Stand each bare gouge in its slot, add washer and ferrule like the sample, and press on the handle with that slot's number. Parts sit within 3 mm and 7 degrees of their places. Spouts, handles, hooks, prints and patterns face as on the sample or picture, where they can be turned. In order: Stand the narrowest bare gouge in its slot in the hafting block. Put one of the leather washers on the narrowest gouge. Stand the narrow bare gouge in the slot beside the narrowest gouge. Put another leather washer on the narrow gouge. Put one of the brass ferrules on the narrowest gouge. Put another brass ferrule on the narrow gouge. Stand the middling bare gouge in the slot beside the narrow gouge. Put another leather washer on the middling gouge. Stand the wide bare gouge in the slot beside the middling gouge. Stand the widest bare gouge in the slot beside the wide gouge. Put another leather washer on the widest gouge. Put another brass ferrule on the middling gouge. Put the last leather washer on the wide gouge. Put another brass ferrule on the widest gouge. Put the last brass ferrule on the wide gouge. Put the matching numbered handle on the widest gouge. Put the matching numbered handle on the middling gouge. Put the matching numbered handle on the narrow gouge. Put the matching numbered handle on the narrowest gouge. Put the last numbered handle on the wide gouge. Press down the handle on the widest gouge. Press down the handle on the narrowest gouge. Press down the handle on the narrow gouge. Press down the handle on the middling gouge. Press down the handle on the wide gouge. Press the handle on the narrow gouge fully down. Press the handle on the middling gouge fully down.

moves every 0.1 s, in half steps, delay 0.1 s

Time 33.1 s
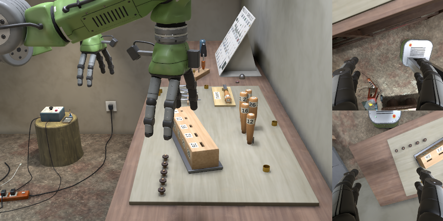C522 R499578426500600500537500593126t518426647i518574647m482574647r482426647e423531425 L434601572500600500463500407126t518574647i518426647m482426647r482574647e386561517

R496498499 L498498499
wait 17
R495498497
R488498491501492498500t500506500i500494500m500494500r500506500
R478496482499482498500t500512500i500489500m500489500r500511500
R464496470497462495500t500511500i500489500m500489500r500511500
R454494461496446493500t500509499i500489499m500489499r500511499
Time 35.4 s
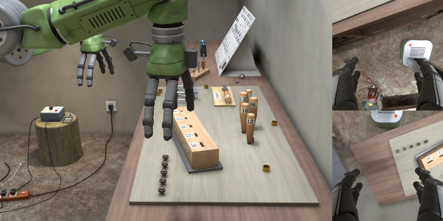C522 R496578423501600499529500596115t518435647i518565647m482565647r482435647e419533424 L434601573500600500463500407126t518574647i518426647m482426647r482574647e386561517

R449494458494432492500t500506500i500489500m500489500r500511500
R449494458491426494500t500505500i500489500m500489500r500511500
R452496461489422495500t500505500i500495500m500495500r500505500
R458496462489422495500t500507500i500496500m500496500r500504500
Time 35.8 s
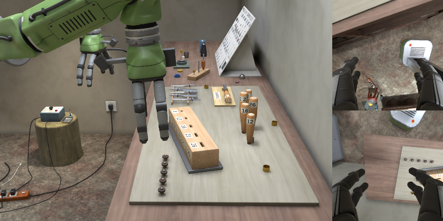C522 R487577415508600497481505598094t518443647i518553647m482553647r482447647e407538421 L434601572500600500463500407126t518574647i518426647m482426647r482574647e386561517

R462496465487422495500t500508500i500496500m500496500r500504500
R461494467487422495500t500500501i500493500m500493500r500507500
R461494469485422496500t500510500i500477498m500477498r500523498
R461496469483422495500t500501500i500499500m500499500r500501500
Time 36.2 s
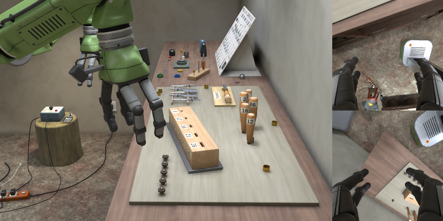C522 R480576408514599495437513577083t518450647i518549647m482549647r482451647e399539420 L434601572500600500463500407126t518574647i518426647m482426647r482574647e386561517

R461496467480422497500t500504499i500498500m500498500r500502500
R463496468480424497500t500498499i500511500m500511500r500489500
R464496470480424499500i500506500m500506500
R462496470478424498500t500499500r500495500
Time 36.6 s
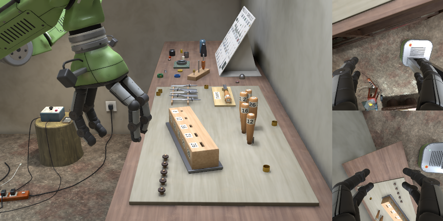C522 R472575401522597491406524523076t518453646i518544647m482544647r482456647e386541419 L434601572500600500463500407126t518574647i518426647m482426647r482574647e386561517

R463494468476424498500
R461496467474426497500
R459496467473426499500
R457496466471426501500
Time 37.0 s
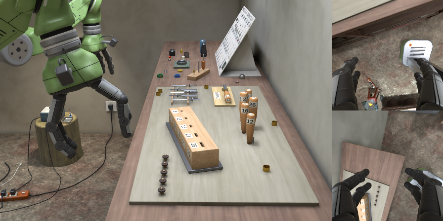C522 R465574394530595488409525467080t518452646i518547647m482547647r482452647e377548418 L434601572500600500463500407126t518574647i518426647m482426647r482574647e386561517

R456496462470428503500
R454496461470428503500
R453494459471432501500
R451494458473442501500
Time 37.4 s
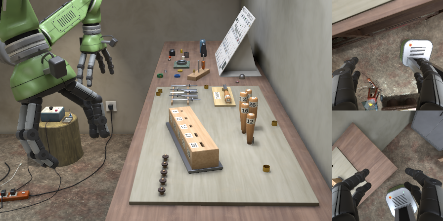C522 R457573387535593486434514427080t518452647i518547647m482547647r482452647e371551418 L434601572500600500463500407126t518574647i518426647m482426647r482574647e386561517

R459496467479458503500
R473498478487474503500
R487498488494488500500 L498500499
hold
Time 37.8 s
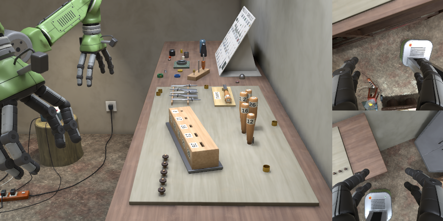C522 R449572380539591484462501408080t518452647i518547647m482547647r482452647e364554418 L434601572500600500463500407126t518574647i518426647m482426647r482574647e386561517

R498500499
Re526538488
Re526538488
hold
R496498501
Re524538488
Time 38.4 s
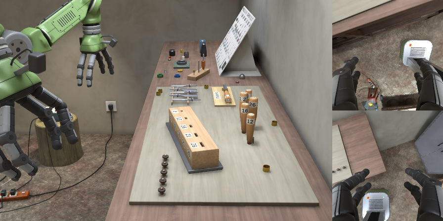C522 R449572380540590484462500408080t518452647i518547647m482547647r482452647e364554418 L434601572500600500463500407126t518574647i518426647m482426647r482574647e386561517

hold
Re526538488
Re526538488
Re526538488
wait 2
L501504488t500494500i500506500m500506500r500494500
L506510477500502500500t500489500i500511500m500511500r500489500
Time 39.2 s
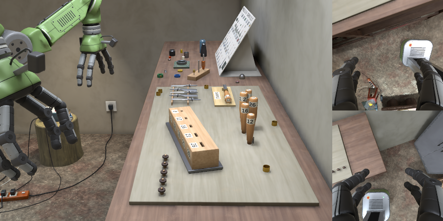C522 R449572380540590484462500408080t518452647i518547647m482547647r482452647e364554419 L434601571500600500463500407126t518573647i518427647m482427647r482573647e386562516

L529510466501510498500t500488500i500512500m500512500r500488500
L553504464499522498500t500491500i500511500m500511500r500489500
L566494468499546498500t500493500i500511500m500511500r500489500
L567486474499566496500t500495500i500511500m500511500r500489500
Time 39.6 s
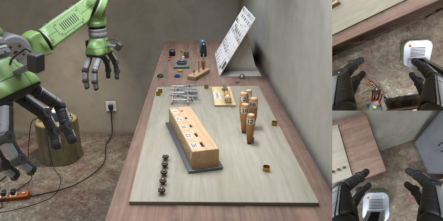C522 R449572380540590484462500408080t518452647i518547647m482547647r482452647e364554419 L443602565500600500448500415101t518559647i518442647m482442647r482558647e387563518

L563484479500578494500t500495500i500510500m500510500r500490500
L556484484500580492500t500494500i500504500m500504500r500496500
R496498499 L550482484500580492500t500493500i500503500m500503500r500497500e525496515
L546482483500580492500t500500501i500506500m500506500r500494500e522498512
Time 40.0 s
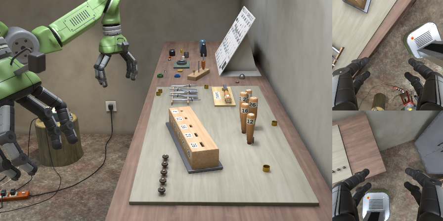C522 R449572380540590484462500408080t518452647i518547647m482547647r482452647e364554419 L454599561504600499413503450087t518553647i518450647m482450647r482550647e391561520

L542484482502580492500t500490500i500523498m500523498r500477498e524500512
L539484483503580490500t500499500i500501500m500501500r500499500e518496509
L538486483503580490500t500493499i500505500m500505500r500495500e518500509
L538484483504582491500t500501499i500488500m500488500r500512500e519496507
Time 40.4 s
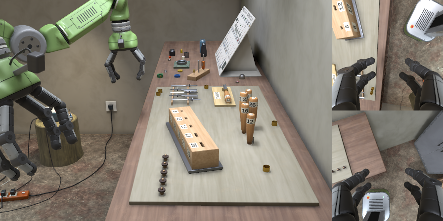C522 R449572380540590484462500408080t518452647i518547647m482547647r482452647e364554418 L465596557508600496401509512072t518547647i518459647m482459647r482541647e397560523

L534484482506582491500e517498505
L532482481507582489500t500502500i500493500m500493500r500507500e515496504
L530486479506580491500e514496504
L530486479507580489500e515498504
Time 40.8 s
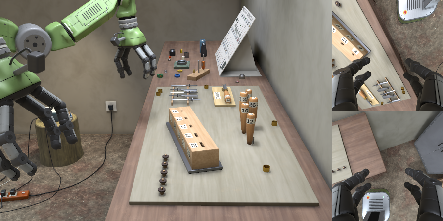C522 R449572380540590484462500408080t518452647i518547647m482547647r482452647e364554418 L472593553512599495425512565079t518548647i518452647m482452647r482548647e400559524

L530484479509580490500e514498502
L529486477509580490500e514500502
L527486476511580488500e513500499
L525486476511580488500e509500498
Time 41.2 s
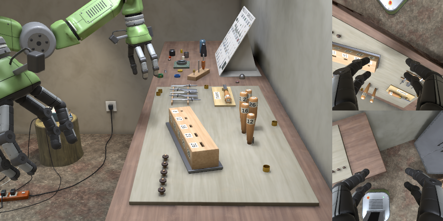C522 R449572380540590484462500408080t518452647i518547647m482547647r482452647e364555418 L478591549515599493467511594080t518548647i518452647m482452647r482548647e403558524

L524484473511580488500e511500499
L522486473511580488500e509498498
L522488473513580489500e507500496
Re500498500 L522486473514580487500e511504497
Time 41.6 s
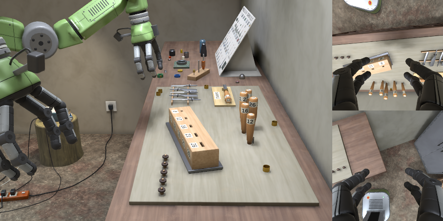C522 R449572380540590484462500408080t518452647i518547647m482547647r482452647e364555418 L484588543519598492531501595080t518548647i518452647m482452647r482548647e406558524

L518488470516580488500
L518486470516580488500
Re500498500 L517488467516578488500e505502495
L515488467516578486500
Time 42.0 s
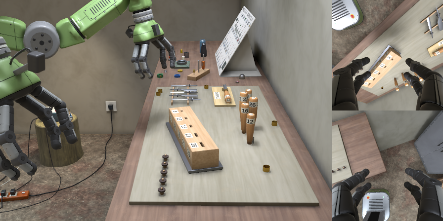C522 R449572380540590484462500408080t518452647i518547647m482547647r482452647e364555418 L489585536523597491577488562080t518548647i518452647m482452647r482548647e407558523

L513488466518578486500e502506492
L513488466518578486500e502502492
L512488464518578486500e502500492
Re500496500 L510488461519578484500e504506493
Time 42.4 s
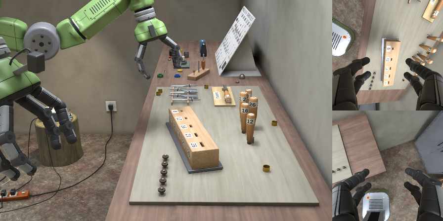C522 R449572380540590484462500408080t518452647i518547647m482547647r482452647e364555418 L492583529527596489596474510080t518548647i518452647m482452647r482548647e408558522

L508488461521578485500e502508492
L508488461521578485500
L507490458522578485500e498500491
L505490458522576485500e499504489
